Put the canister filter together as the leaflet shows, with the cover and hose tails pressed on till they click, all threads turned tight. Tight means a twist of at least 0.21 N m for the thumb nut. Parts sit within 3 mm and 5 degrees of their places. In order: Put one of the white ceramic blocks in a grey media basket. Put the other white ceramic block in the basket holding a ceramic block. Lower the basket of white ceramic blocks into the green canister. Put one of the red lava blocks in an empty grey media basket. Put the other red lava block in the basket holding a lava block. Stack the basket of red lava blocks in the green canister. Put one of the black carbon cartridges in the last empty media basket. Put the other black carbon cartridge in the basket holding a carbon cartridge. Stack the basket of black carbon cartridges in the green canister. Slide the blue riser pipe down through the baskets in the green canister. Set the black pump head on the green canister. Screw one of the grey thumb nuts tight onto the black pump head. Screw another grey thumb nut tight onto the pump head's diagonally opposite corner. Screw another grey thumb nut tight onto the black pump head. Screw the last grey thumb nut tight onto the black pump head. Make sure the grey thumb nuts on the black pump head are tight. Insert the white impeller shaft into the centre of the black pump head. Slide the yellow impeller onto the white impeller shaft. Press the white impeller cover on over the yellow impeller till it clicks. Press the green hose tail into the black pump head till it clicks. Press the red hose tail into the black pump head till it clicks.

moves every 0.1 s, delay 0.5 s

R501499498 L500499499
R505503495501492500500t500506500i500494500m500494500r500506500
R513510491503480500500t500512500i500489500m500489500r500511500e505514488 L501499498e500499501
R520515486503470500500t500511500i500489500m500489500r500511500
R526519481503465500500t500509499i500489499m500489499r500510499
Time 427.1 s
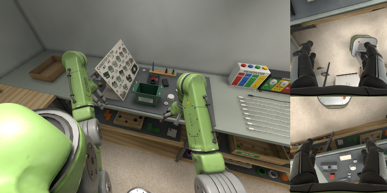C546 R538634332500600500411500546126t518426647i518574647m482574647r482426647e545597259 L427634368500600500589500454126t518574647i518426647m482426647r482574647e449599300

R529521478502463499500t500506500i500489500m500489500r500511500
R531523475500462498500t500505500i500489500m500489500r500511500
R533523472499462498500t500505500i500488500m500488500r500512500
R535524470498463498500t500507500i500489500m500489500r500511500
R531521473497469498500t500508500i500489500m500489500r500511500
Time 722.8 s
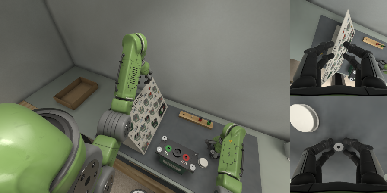C546 R603702322500600500513501599024t518480647i518520646m482521646r482480647e567635254 L495613389510594532599494487022t519519647i518481646m482481647r482519646e472599308

Rt500505500i500495500m500495500r500505500
Rt500505500i500495500m500495500r500505500
Rt500505500i500495500m500495500r500505500
Rt500505500i500495500m500495500r500505500
Rt500505500i500495500m500495500r500505500
Rt500505500i500495500m500495500r500506500
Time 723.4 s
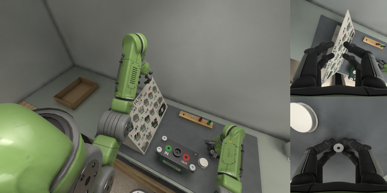C546 R604703322500600500513500599015t518485647i518516647m482516646r482485647e567635254 L495613389510594532599494487022t519519647i518481646m482481647r482519646e472599308

Rt500501500i500497499m500497499r500503499
Rt500503498i500493497m500493497r500508496
hold
Rt500505498i500493497m500492497r500508497
Rm500494498r500506498
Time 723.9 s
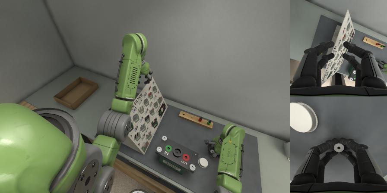C546 R604703322500600500513500599002t518492647i518510647m482511647r482490647e567635254 L495613389510594532599494487022t519519647i518481646m482481647r482519646e472599308

hold
hold
R500491500
R501482500
R501473500
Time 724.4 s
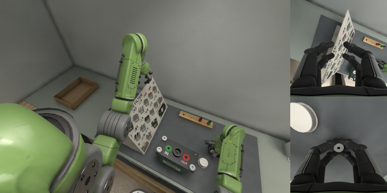C546 R604703321500600500513500599000t519494646i518507646m482507646r482494646e567635254 L495613389510594532599494487022t519519647i518481646m482481647r482519646e472599308

R499466499500499500500
R496465499499495500500
R491467500499489500500
R482469500500478499500
R474469500500468499500
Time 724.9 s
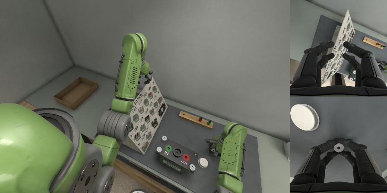C546 R604698322500600500513500599000t519494646i518507646m482507646r482494646e567635254 L495613389510594532599494487022t519519647i518481646m482481647r482519646e472599308

R468467500499463500500
R466466500499461500500
R465469499499460501500
R467473498499461501500
R469478497499461501500
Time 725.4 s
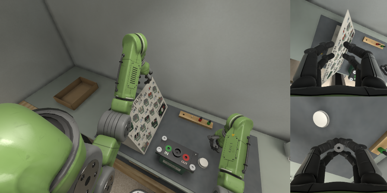C546 R598680322501600500488500599000t519494646i518507646m482507646r482494646e565632254 L495613389509594532599494487022t519519647i518481646m482481647r482519646e472599308

R471484495499461501500
R472489493499460500500
R472492491499461500500
R474496489499466500500
R479499489500473501500
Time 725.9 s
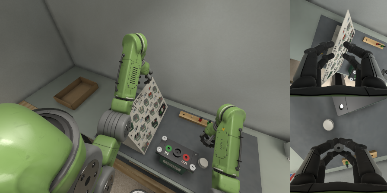C546 R581664322501600501425500566000t519494646i518507646m482507646r482494646e559626252 L495613390510594532599494487022t519519647i518481646m482481647r482519646e472599308

R488500493500484501500
R496499497
R500499499500499500500
hold
R500501497
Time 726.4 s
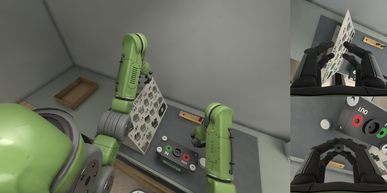C546 R566660318501600500400501504000t519494646i518507646m482507646r482494646e553620246 L495613390510594532599494487022t519519647i518481646m482481647r482519646e472599308

R500503491
R501505483
R502506480
R502507480t499505498m501495498r501505498
R501509485
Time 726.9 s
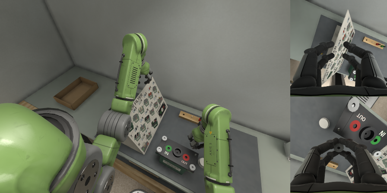C546 R564659317501600500400501494000t519494646i518507646m482507646r482494646e552620244 L495613390510594532599494487022t519519647i518481646m482481647r482519646e472599308

R501510491
R501508496
R500506499
R500503500
hold
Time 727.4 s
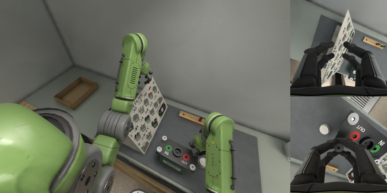C546 R565663309501600500400501494000t518494646i518507646m482507646r482494646e551623237 L495613390510594532599494487022t519519647i518481646m482481647r482519646e472599309

hold
hold
R499502498
R499504498
R500505499
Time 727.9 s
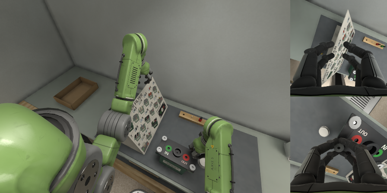C546 R565666308501600500400501494000t518494646i518507646m482507646r482494646e551625235 L495613390510594532599494487022t519519647i518481646m482481647r482519646e472599308

R500504499501502501500
R500503498500511501500
R500501498500522500500t500503499i500495498
R500500498500536500500m500496498
R500500498500547500500
R500500498500552500500m500495498e500504502
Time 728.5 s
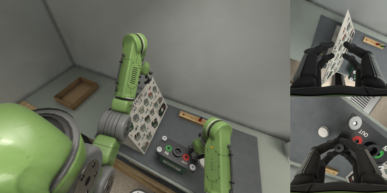C546 R565668308501600500400501495000t518494646i518507646m482507646r482494646e551626235 L495613390510594532599494487022t519519647i518481646m482481647r482519646e472599309

R500500498500552500500t500504498i500494498m500494498r500505498e500500501
R500500498500552500500m500493498e500499501
R500500499501553500500e500500501
R500500499501553500500m500493497e500501501
R501499498500552501500e500500501
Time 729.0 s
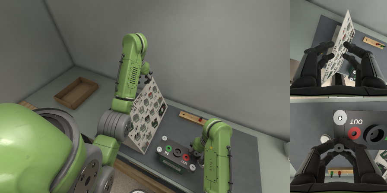C546 R565669308500600500415500553000t518494646i518507646m482508646r482495646e551629235 L495613390510594532599494487022t519519647i518481646m482481647r482519646e472599308

R501500499500552501500e500501502
R501500499500552500500e500501501
R501499498500553500500
R501499498500551500500
R501500499500541500500
